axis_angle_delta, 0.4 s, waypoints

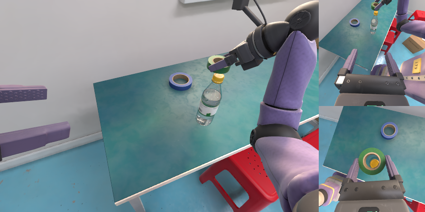R 405 -324 259, 63 27 -73, 41 -91 0, 61. L 282 49 353, 31 -82 -47, -94 -35 -2, 68. Camera 124 -31 490, 62 -25 -74, -37 -93 0

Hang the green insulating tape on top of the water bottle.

right position: -0.9 -1.1 -1.4; rotation: 0.17 0.86 0.48 0.2; gripper: 4.9
left position: 0.1 0.0 0.0; rotation: -0.27 -0.41 0.87 0.1
